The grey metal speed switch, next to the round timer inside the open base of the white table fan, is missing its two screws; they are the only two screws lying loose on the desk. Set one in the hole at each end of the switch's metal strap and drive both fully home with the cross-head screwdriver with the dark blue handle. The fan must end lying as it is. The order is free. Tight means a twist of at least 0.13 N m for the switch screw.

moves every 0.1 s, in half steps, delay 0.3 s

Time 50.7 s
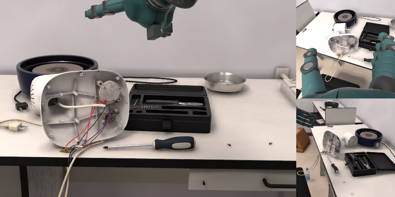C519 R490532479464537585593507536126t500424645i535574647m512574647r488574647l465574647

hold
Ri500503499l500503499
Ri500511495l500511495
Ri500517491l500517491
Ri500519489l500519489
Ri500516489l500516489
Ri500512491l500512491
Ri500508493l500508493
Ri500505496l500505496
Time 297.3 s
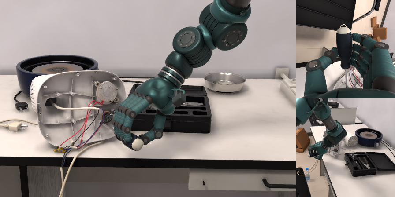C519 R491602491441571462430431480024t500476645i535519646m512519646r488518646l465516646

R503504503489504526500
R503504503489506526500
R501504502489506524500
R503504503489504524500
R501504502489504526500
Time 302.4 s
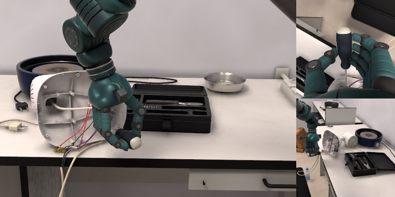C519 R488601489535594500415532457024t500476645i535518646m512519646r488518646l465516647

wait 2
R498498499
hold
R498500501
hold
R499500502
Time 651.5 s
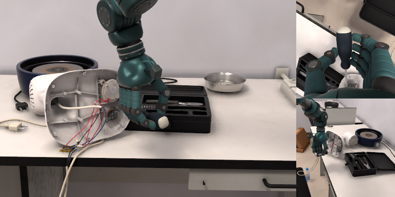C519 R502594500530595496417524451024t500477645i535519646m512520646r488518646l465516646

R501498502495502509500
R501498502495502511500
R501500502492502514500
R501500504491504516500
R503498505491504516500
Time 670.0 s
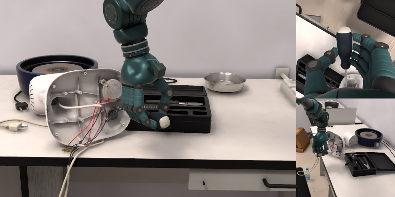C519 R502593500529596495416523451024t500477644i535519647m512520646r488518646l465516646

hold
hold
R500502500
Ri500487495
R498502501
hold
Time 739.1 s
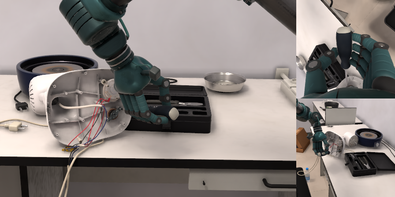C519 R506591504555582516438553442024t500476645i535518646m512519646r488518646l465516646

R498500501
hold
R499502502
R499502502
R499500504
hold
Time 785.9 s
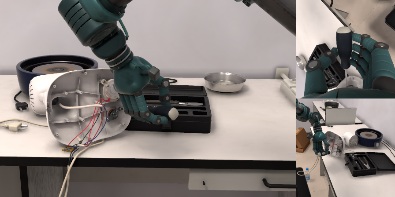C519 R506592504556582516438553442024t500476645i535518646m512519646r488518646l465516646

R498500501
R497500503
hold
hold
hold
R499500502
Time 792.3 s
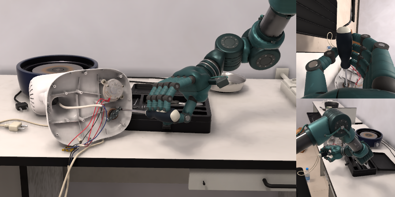C519 R509593506438551441445417486024t500476645i535518646m512519646r488518646l465516646

R494494498521492470500
R494494498521492470500
R496494499523490471500
R497496497523490471500
R495496496521492470500
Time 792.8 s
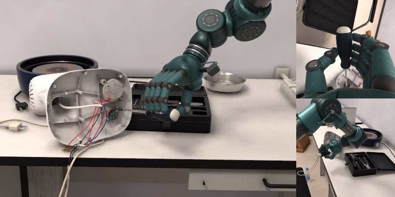C519 R509592506456572447430435470024t500476645i535518646m512519646r488518646l465516646

R495496496521492470500
R495496496523492471500
R495496496523492471500
R495496496521492470500
R494498498520490472500
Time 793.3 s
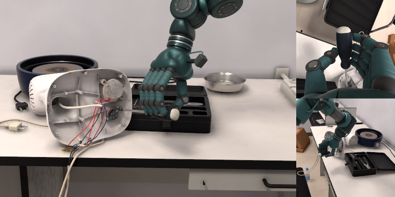C519 R508592506481589459419462455024t500476645i535518646m512519646r488518646l465516646

R492500498522490473500
R493500496523492471500r500488495l500490496
R495500495523492471500
R495500496523490471500
R495500496523490471500
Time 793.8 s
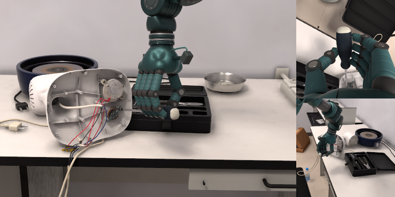C519 R507591505507597476417492444024t500476645i535518646m512519646r488518646l465516646

R493502496521492469500
R493502496521492469500
R493504496521490470500
R495504496523490471500
R497504497523490471500
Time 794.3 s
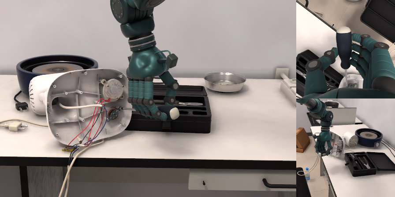C519 R507591505533594495424524440024t500476645i535518646m512519646r488517646l465516646

R495504495521492470500
R497504497514494481500
hold
hold
R500502500501500498500
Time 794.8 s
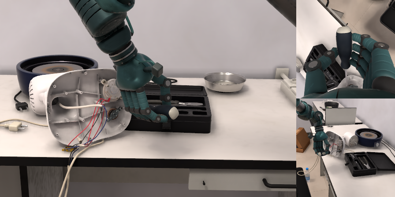C519 R506591504554583514437551441024t500476645i535518646m512519646r488518646l465516646

R500500500
hold
hold
R499500502
R501500504
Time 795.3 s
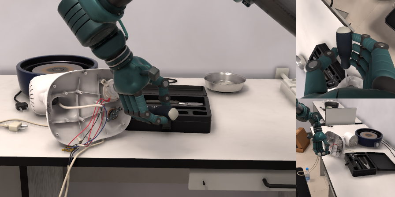C519 R506592504556582516439553441024t500476645i535518646m512519646r488518646l465516646

hold
R499500502
R498500501
hold
R499500502
hold
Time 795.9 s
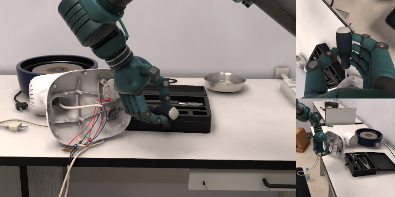C519 R506592505556582516439553441024t500476645i535518646m512519646r488518646l465516646

hold
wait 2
R499500502
hold
hold
R499500502497502503500
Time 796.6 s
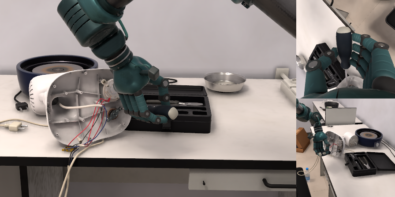C519 R506592505556582516439553441024t500476645i535518646m512519646r488518646l465516646

R499500502495502509500
R501498504492504512500
R499498504490504514500
R501498504489504516500
R501498504489504516500
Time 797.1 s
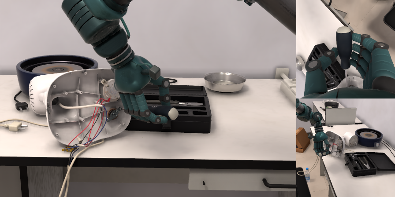C519 R506592505552584512436548441024t500477645i535518646m512519646r488518646l465516646

R501496504489506518500
R501498504486506521500
R501498504486506521500
R501498504484506520500
R501498504483506522500
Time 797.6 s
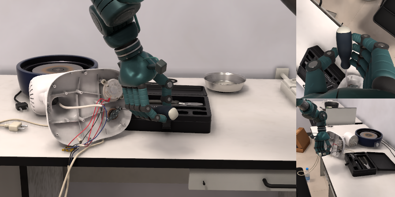C519 R506592506540592502427533440024t500477645i535518646m512519646r488518646l465516646

R502498507485506523500
R503498505485506523500
R503498505486506521500
R503498505486506521500
R501498504483506522500
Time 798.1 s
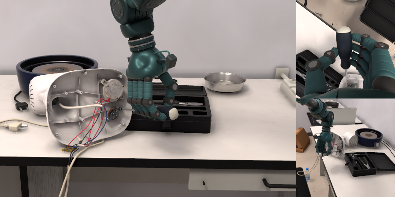C519 R506592506523597488420512441024t500477645i535518646m512519646r488518646l465516646

R503500505483506522500
R503500505485506523500
R503500505486506521500
R503500505486506521500
R503500505483506522500
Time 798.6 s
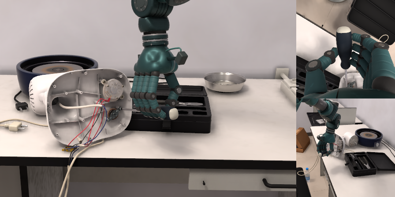C519 R507592506505597475417490445024t500476645i535518646m512519646r488517646l465516646

R503500505483506522500
R503500505486506521500
R501500504486508521500
R501502502485508523500
R503502505483506522500
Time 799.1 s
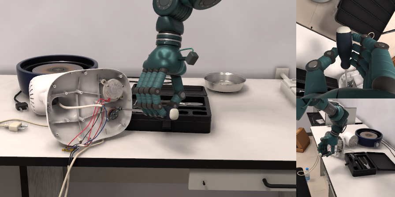C519 R508592507487592463418469451024t500476645i535518646m512519646r488518646l465516646

R503502505483506522500
R503502505486506521500
R501502504486506521500
R501502504486506521500
R503502503485506523500
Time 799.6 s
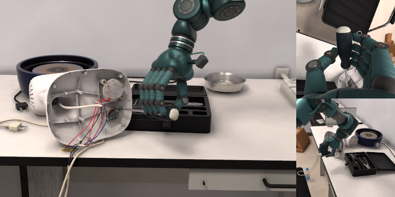C519 R508592507469583453423449461024t500476645i535518646m512519646r488518646l465516646

R501502504485506523500
R501504504484506520500
R501504502484506520500
R501502502485506523500
R501504502485506523500
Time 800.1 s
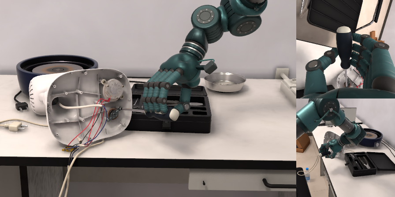C519 R508592507453570446432432472024t500476645i535518646m512519646r488517646l465516646

R501502502486506521500
R501502502484506520500
R501504502484506520500
R501504502486506521500
R501502502492504514500
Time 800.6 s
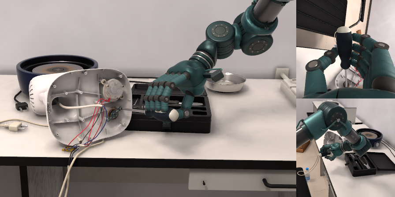C519 R509593507439553441444419485024t500476645i535518646m512519646r488517646l465516646

hold
hold
R500498500
R501498496
hold
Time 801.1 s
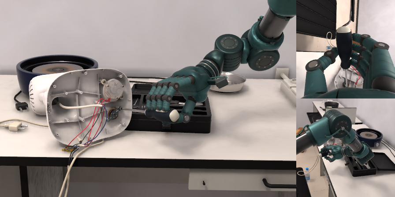C519 R509593507433543440451413492024t500476645i535518646m512519646r488517646l465516646

R501498496501500498500
R499496498507496490500
R499496498516494480500
R497494497520492472500
R498494499521492470500
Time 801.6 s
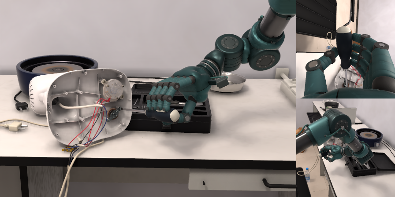C519 R509593507435546440449415490024t500476645i535518646m512519646r488517646l465516646

R496494499521492470500
R496494499521492470500
R494494498522492473500r500489496l500490497
R494496498522490473500
R496496499521490470500
